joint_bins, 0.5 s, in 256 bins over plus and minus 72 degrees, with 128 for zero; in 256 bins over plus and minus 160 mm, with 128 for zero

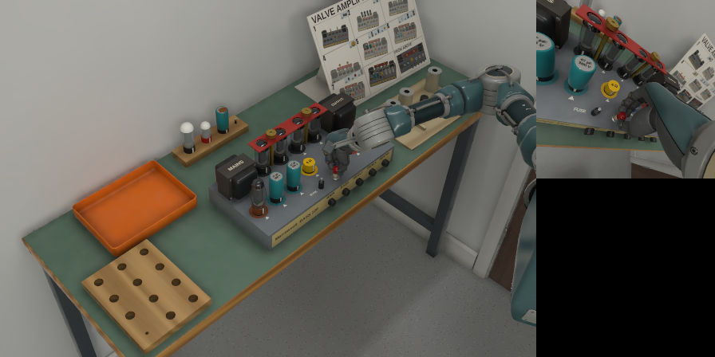R joints 62 66 -72 115 40 -89 91, 519 -308 96, -1 0 -100, 74 -67 0, 11, tips 15 33 124, 23 59 125, 6 57 125, -10 43 56, -22 41 51. Torso joints 673. Base. Camera 267 808 1175, 26 -66 -70, -93 -36 0

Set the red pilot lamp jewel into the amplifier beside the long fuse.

126 131 128 130 126 132 131 0 128 128 128 128 128 128 128 128 128 128 128 128 128 128 128 128 128 128 128
